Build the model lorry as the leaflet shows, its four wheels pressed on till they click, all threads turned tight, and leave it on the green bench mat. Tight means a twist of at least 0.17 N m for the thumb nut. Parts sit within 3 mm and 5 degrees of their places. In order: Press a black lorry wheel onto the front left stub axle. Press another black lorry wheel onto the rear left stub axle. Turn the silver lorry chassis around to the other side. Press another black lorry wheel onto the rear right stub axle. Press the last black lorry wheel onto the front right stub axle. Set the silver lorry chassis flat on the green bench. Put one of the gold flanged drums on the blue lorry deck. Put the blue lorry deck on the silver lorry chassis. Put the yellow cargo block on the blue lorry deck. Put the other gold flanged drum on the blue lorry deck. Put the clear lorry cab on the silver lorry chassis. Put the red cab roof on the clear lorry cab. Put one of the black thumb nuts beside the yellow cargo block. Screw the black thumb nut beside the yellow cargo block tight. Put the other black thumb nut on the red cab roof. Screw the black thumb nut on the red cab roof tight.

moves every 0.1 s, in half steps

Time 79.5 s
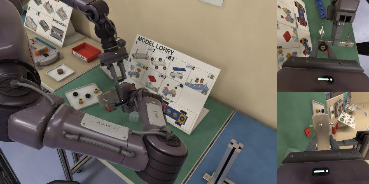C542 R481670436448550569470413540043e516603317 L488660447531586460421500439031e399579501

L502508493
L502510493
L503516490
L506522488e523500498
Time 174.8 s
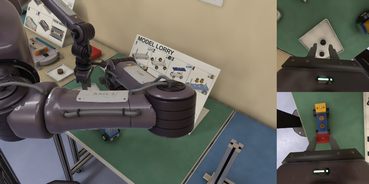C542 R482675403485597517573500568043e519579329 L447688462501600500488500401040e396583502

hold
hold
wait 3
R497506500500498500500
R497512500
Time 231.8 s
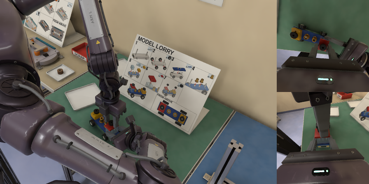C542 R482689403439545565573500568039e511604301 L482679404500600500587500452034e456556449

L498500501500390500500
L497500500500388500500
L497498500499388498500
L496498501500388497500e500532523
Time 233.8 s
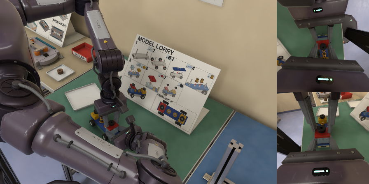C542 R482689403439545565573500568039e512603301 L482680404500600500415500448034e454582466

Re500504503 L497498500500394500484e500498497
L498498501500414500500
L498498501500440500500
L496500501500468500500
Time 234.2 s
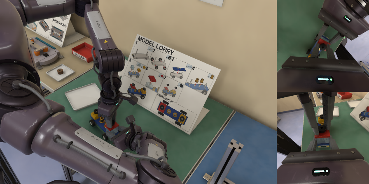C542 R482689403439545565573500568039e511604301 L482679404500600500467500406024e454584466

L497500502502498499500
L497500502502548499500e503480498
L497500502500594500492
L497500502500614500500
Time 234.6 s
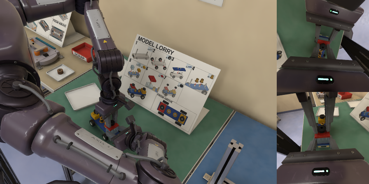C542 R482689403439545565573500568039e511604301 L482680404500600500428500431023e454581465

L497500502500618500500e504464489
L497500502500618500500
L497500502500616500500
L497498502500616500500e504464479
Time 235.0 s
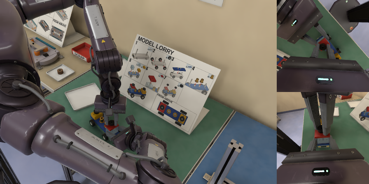C542 R482689403439545565573500568039e511604301 L482680404500600500401500513023e455574462

L497498502500616500500
L496498501502616499500
L496498501502618499500e504462472
L497498502501618502500
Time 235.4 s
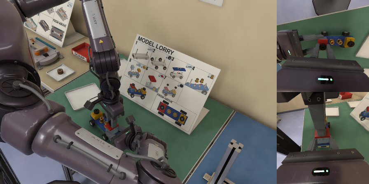C542 R482689403439545565573500568039e511604301 L482680404500600500449500586023e456565458

L497498502501616502500
L497498502502616499500e500464467
L497498502502616499500
L497498502500616500500
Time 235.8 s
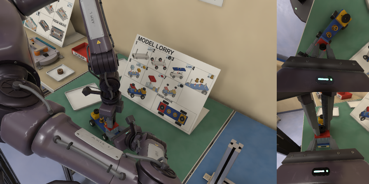C542 R482689404439545565573500568039e511604301 L482680404500600500535500594023e456557451

L497498502500618500500e500482480
L497498502502618499500e501496492
L497498502502616499500e502500496
L497498502502616499500e501498494
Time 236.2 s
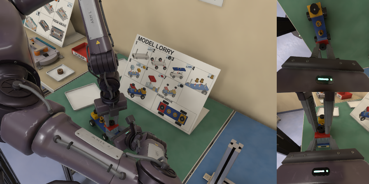C542 R482689404439545565573500568039e511604301 L482680404500600499595500531023e456555448

L497498502502616499500e502502499
L497498502502618499500e502504499
L497498502502618499500e501498494
L498498504502616499500e501498494
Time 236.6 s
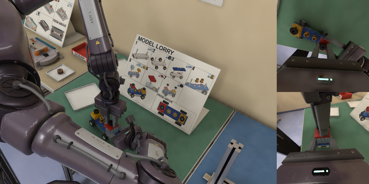C542 R482689404439545565573500568039e512604301 L482680404500600500583500444023e455554448

L498498504500610500510e500494490
L500498503500588500500
L498498501502562499500
L498498501502532499500
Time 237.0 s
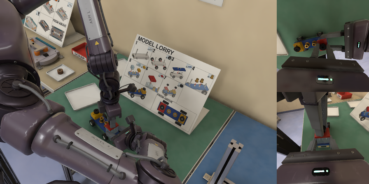C542 R482689404439545565573500568039e512604301 L482680404500600500537500407026e455552445

hold
hold
hold
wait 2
L497498500500450500500
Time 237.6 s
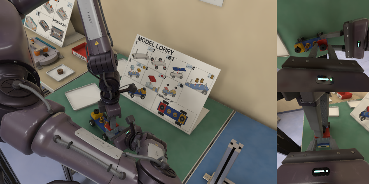C542 R482689403439545565573500568039e511604301 L482680404500600500541500409033e455551444

L497498500500402500500
L497500502499386498500
L497500502499384498500
L496498501500384500500
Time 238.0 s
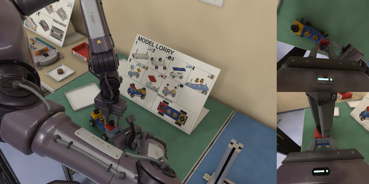C542 R482689403439545565573500568039e511604301 L482680404500600500597500474033e456559452

L497498500500384500500
L497500500500384500500
L498500501500384500500
L498500501500384500500
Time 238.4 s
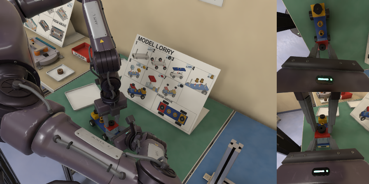C542 R482689403439545565573500568039e511604301 L482680404500600500581500559033e455567459

L496498501500384500500e500532513
L496498501502386499500
L497498500502386499500
L497500500500384500500
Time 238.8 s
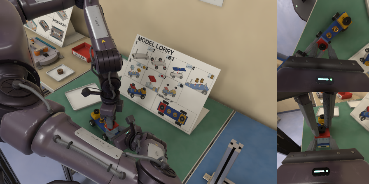C542 R482689403439545565573500568039e511604301 L482679404500600500505500600033e455575463

L497500500500384500500
L497500502500384500500e496532511
L497500502500384500500
Re501502504 L497498500500384500500e500512503
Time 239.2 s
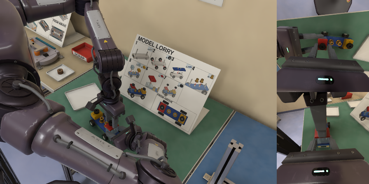C542 R482689403439545565573500568039e511604301 L482680404500600500425500566033e454582466

L497498500502384499500e502502499
L497498500502386499500e502498499
L497500500500384500500e501504502
L497500500500384500500e500498500
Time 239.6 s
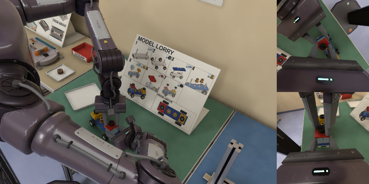C542 R482689403439545565573500568039e511604301 L482680404500600500401500483033e454583466

L496500501500384500500e498502501
L497498500500384500500e500498500
L498498501500390500484e500498500
L498498501500412500500
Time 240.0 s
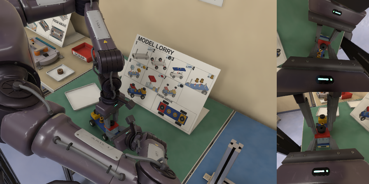C542 R482689403439545565573500568039e511604301 L482680404500600500447500415033e454582465

L496498501500438500500
L496500501500468500500
L497500502500500500500
L497500502500550500500e503480498
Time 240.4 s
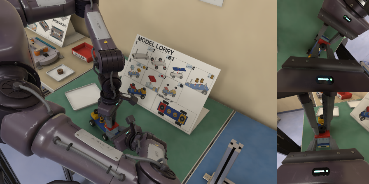C542 R482689403439545565573500568039e511604301 L482679404500600500459500409024e454584466

L497500502500594500492
L497500502500614500500
L497500502502616499500
L497500502500616500500e505464484
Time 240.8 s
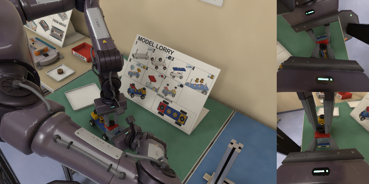C542 R482689403439545565573500568039e511604301 L482680404500600500404500472023e455578464

L497498502500618500500
L497498502500618500500
L497498502500616500500e504464479
L497498502502616499500
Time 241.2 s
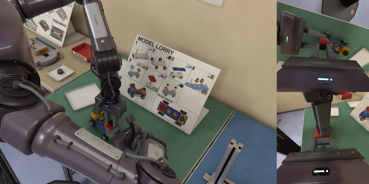C542 R482689403439545565573500568039e511604301 L482680404500600499418500558023e455570461

L497500502502616499500
L497498502500616500500e503466470
L497498502500618500500
L497498502502618499500
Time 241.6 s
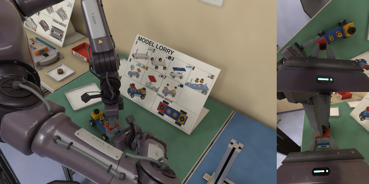C542 R482689404439545565573500568039e511604301 L482680404500600499483500599023e456562455

L497498502502616499500e501464464
L497498502502616499500
L497498502502618499500e500480477
L497498502500618500500e500492493
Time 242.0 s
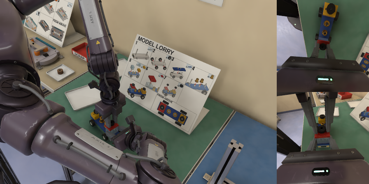C542 R482689404439545565573500568039e511604301 L482680403500600500575500566023e456555449

L497498502500616500500e500496493
L497498502502616499500e502504499
L497498502502616499500e501504502
L498498504502616499500e501498494
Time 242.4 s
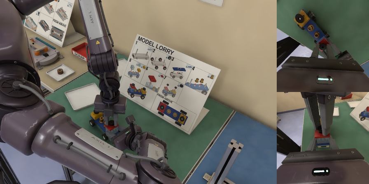C542 R482689404439545565573500568039e511604301 L482680404500600500599500483023e455555449

L497498502502616499500e501498494
L497498502502616499500
L497498502502612499510
L497498502502590499500
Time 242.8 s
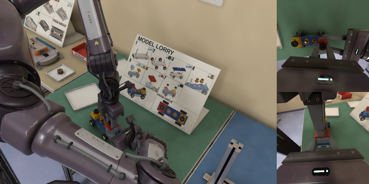C542 R482689404439545565573500568039e511604301 L482680404500600500552499415023e455552445

L498498501503562500500
L498498501501530502500
L498498501500508500500
hold
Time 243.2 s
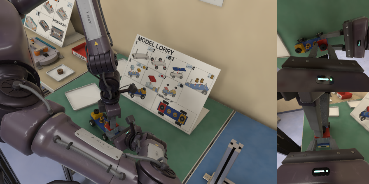C542 R482689403439545565573500568039e511604301 L482680404500600500534500406033e455550442

hold
hold
hold
L497498500499452498500
L497498500499402498500
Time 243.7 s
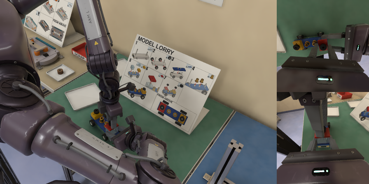C542 R482689403439545565573500568039e511604301 L482679404500600500557500418033e455551443

L498500501500386500500
L498500501500384500500
L497498500500384500500
L496498501500384500500
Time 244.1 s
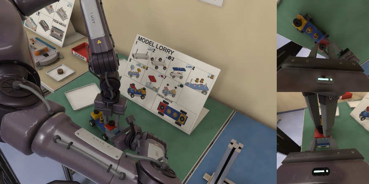C542 R482689403439545565573500568039e511604301 L482679404500600500600500493033e456558452

L496500501500384500500
L496500501500384500500
L498500501502384499500
L498498501502384499500e500532517
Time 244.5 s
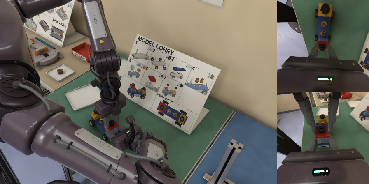C542 R482689403439545565573500568039e511604301 L482680404500600500568500573033e456567459

L497498500500384500500
L497500500500386500500
L496500501500384500500
L498498501502384499500e496532515
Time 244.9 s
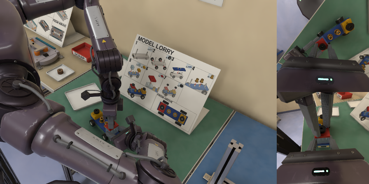C542 R482689403439545565573500568039e511604301 L482680404500600500485500599033e455575463

L498500501502384499500
L497500500500384500500
L496498501500384500500e496528511
Re502500506 L496498501500384500500e500510503
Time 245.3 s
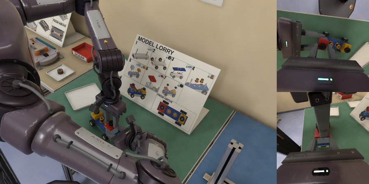C542 R482689403439545565573500568039e511604301 L482679404500600500414500551033e454582466

L497500500502384499500e502504499
L497500500502384499500e502500499
L497498500500386500500e500502503
L497498500500386500500e500502500
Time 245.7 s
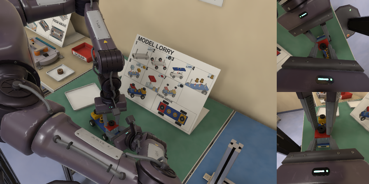C542 R482689403439545565573500568039e511604301 L482680404500600500406500465033e454582466

L498498501500384500500e500502503
L497498500500388500484e500500500
L496500501500412500500
L497500500500440500500e501506502
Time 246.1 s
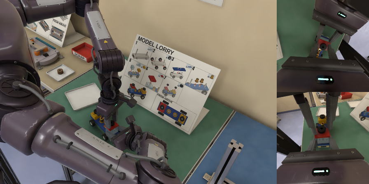C542 R482689403439545565573500568039e511604301 L482679404500600500450500413033e454583466

L497500502500468500500
L497498502500498500500
L497498502500548500500
L497498502500594500500
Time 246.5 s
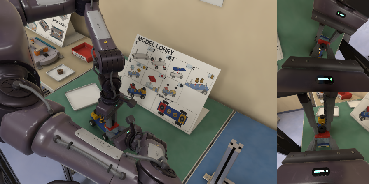C542 R482689403439545565573500568039e511604301 L482680404500600500440500420024e454583466

L497498502500614500492e504468492
L497498502500618500500
L497498502500616500500e505464484
L497498502500616500500
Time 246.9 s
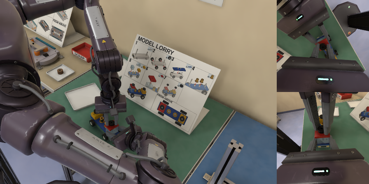C542 R482689403439545565573500568039e511604301 L482680404500600500400500497023e455575463

L497498502500618500500
L496498501500618500500e505464476
L497498502500616500500
L497498502502616499500
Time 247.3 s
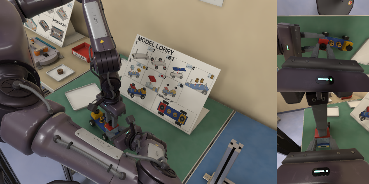C542 R482689403439545565573500568039e511604301 L482680404500600500435500576023e455568459

L497498502502618499500e503462470
L497498502500616500500
L497498502500616500500
L497498502502618499500e501464464
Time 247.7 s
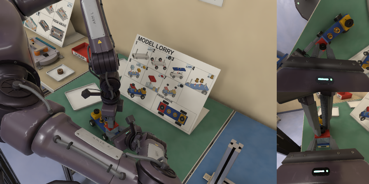C542 R482689404439545565573500568039e511604301 L482680404500600500519500598023e456560453

L497498502502616499500
L497498502502616499500e499480478
L497498502502616499500e500492490
L497496502500616500500e501496494
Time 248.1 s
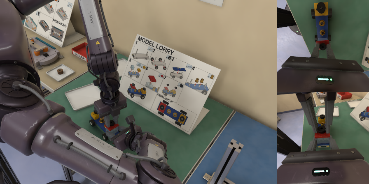C542 R482689404439545565573500568039e511604301 L482680404500600499589500546023e455555448

L497498502500618500500e500498500
L497498502502618499500e501508504
L497498502502616499500e501506504
L498496504502616499500e500498497
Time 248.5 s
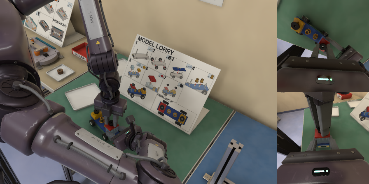C542 R482689404439545565573500568039e511604301 L482680404500600499591500459023e455555449

L498496504502616499500
L497498502502612499510
L498498501502590499500
L498496501503560500500
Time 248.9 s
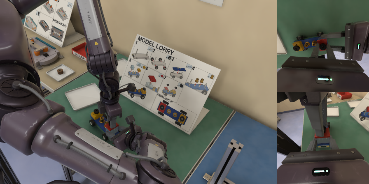C542 R482689403439545565573500568039e511604301 L482680404500600500539500408032e455551443

L500496503502530499500
L498498501500510500500
hold
hold
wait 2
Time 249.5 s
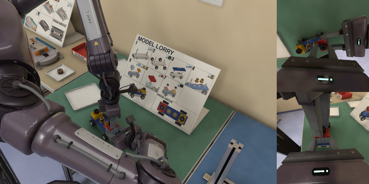C542 R482689403439545565573500568039e511604301 L482679404500600500531500405033e455550442

L497500500499454498500
L497500500499408498500
L497498502500392500500
L497498502500392500500
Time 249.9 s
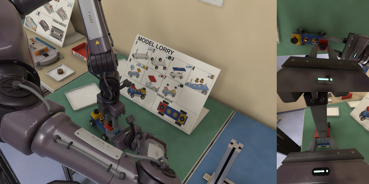C542 R482689403439545565573500568039e511604301 L482680404500600500576500435033e455554448

L497500500500392500500
L497500500500394500500
L496498501502392499500
L496498501500392500500e500528523
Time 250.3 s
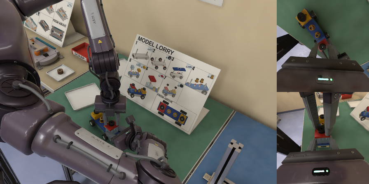C542 R482689403439545565573500568039e511604301 L482680404500600500600500502033e456562455

L497500500500394500500
L497500500500392500500
L498498501500392500500
L498498501502392499500
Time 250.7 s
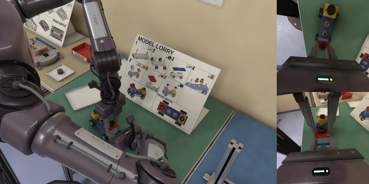C542 R482689403439545565573500568039e511604301 L482679404500600500557500582033e455569460

L497500500502392499500
L497500500500394500500e498530514
L498498501500394500500
L497498502502392499500
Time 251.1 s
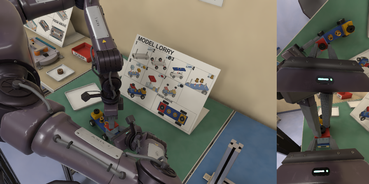C542 R482689403439545565573500568039e512603301 L482679404500600500479500598033e455576463

L496500501502392499500
L497500500499392498500
Re501504504 L497500500499392498500e498518507
Re501502502 L496498501500392500500e500498497
